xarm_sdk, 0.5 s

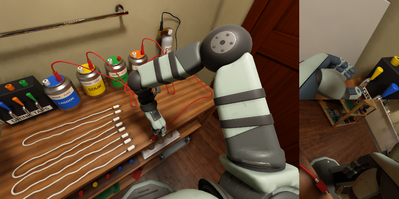R 351 -116 93, -3 10 -99, -92 -39 -1, 26, tips 13 20 104, 20 59 105, 6 59 105, -8 33 56. L 504 502 175, 91 7 -41, 15 -97 18, 27, tips 13 -20 104, 20 -59 105, 5 -59 106, -8 -34 55. Base. Head -16 50. Camera 128 -20 582, 62 -18 -77, -28 -96 0
right.set_servo_cartesian([351.2, -115.6, 93.5, -179.3, 6.2, -67.2])
right.set_gripper_position(277)
right.move_thumb(12.5, 19.9, 104.4)
right.move_index(19.7, 58.6, 105.2)
right.move_middle(5.7, 59.0, 105.1)
right.move_ring(-8.1, 33.3, 55.7)
left.set_servo_cartesian([503.9, 502.5, 175.0, 155.7, -63.5, 31.0])
left.set_gripper_position(283)
left.move_thumb(12.8, -19.7, 103.9)
left.move_index(19.8, -59.0, 105.1)
left.move_middle(5.1, -59.2, 105.7)
left.move_ring(-8.1, -33.8, 55.4)
base.move(0.0, 0.0, 0.0)
head.move(-16.2, 50.0)

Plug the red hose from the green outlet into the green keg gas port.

right.set_servo_cartesian([351.1, -114.7, 70.1, -180.6, 7.8, -68.3])
right.set_gripper_position(282)
right.move_thumb(12.6, 20.0, 104.4)
right.move_index(19.5, 59.0, 105.2)
right.move_middle(5.4, 59.8, 105.4)
left.set_servo_cartesian([503.6, 502.9, 175.0, 155.6, -63.6, 31.1])
left.set_gripper_position(285)
left.move_thumb(12.2, -18.7, 103.7)
left.move_index(19.8, -58.9, 105.2)
left.move_middle(5.6, -59.9, 105.0)
left.move_ring(-8.1, -33.8, 55.5)
